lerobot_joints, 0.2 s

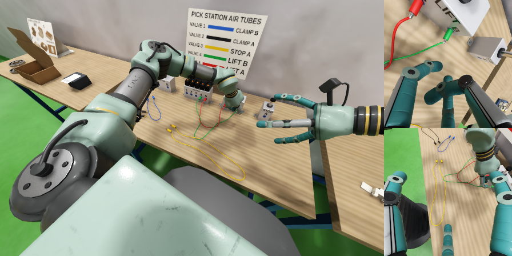R joints 60 34 -35 122 -116 95 -97, 436 -30 318, 9 81 -58, 83 -38 -40, 142, tips 0 -82 147, 71 41 147, -71 41 147. L joints 95 28 -115 84 -110 45 35, 661 107 116, 43 -30 -85, 85 -19 50, 28, tips 0 -28 102, 17 -10 147, -17 -9 147. Torso joints 429. Base. Head 33 52. Camera 90 40 608, 52 33 -79, 54 -84 0
{"right_j1.pos": 59.9, "right_j2.pos": 34.2, "right_j3.pos": -34.8, "right_j4.pos": 122.2, "right_j5.pos": -115.6, "right_j6.pos": 95.2, "right_j7.pos": -96.7, "right_grip.pos": 100, "right_thumb_x.pos": 0.0, "right_thumb_y.pos": -81.8, "right_thumb_z.pos": 146.7, "right_index_x.pos": 70.7, "right_index_y.pos": 40.8, "right_index_z.pos": 146.7, "right_middle_x.pos": -70.7, "right_middle_y.pos": 40.8, "right_middle_z.pos": 146.7, "left_j1.pos": 94.9, "left_j2.pos": 28.4, "left_j3.pos": -115.0, "left_j4.pos": 83.8, "left_j5.pos": -110.3, "left_j6.pos": 45.0, "left_j7.pos": 35.3, "left_grip.pos": 20, "left_thumb_x.pos": 0.0, "left_thumb_y.pos": -28.1, "left_thumb_z.pos": 102.5, "left_index_x.pos": 16.7, "left_index_y.pos": -9.8, "left_index_z.pos": 146.8, "left_middle_x.pos": -16.7, "left_middle_y.pos": -9.5, "left_middle_z.pos": 146.8, "t1.pos": 429.4, "forward.pos": 0.0, "left.pos": 0.0, "turn_left.pos": 0.0, "pan.pos": 32.6, "tilt.pos": 51.8}

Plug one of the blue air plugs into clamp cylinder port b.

{"right_j1.pos": 60.2, "right_j2.pos": 33.8, "right_j3.pos": -35.2, "right_j4.pos": 122.0, "right_j5.pos": -116.0, "right_j6.pos": 95.2, "right_j7.pos": -96.5, "right_grip.pos": 100, "right_thumb_x.pos": 0.0, "right_thumb_y.pos": -81.8, "right_thumb_z.pos": 146.7, "right_index_x.pos": 70.7, "right_index_y.pos": 40.8, "right_index_z.pos": 146.8, "right_middle_x.pos": -70.7, "right_middle_y.pos": 40.8, "right_middle_z.pos": 146.8, "left_j1.pos": 94.7, "left_j2.pos": 28.7, "left_j3.pos": -114.9, "left_j4.pos": 83.6, "left_j5.pos": -110.0, "left_j6.pos": 44.9, "left_j7.pos": 34.8, "left_grip.pos": 20, "left_thumb_x.pos": 0.0, "left_thumb_y.pos": -28.0, "left_thumb_z.pos": 102.5, "left_index_x.pos": 17.2, "left_index_y.pos": -9.3, "left_index_z.pos": 146.5, "left_middle_x.pos": -17.3, "left_middle_y.pos": -9.4, "left_middle_z.pos": 146.4, "t1.pos": 429.4, "forward.pos": 1.4, "left.pos": 8.9, "turn_left.pos": 0.2, "pan.pos": 32.6, "tilt.pos": 51.8}
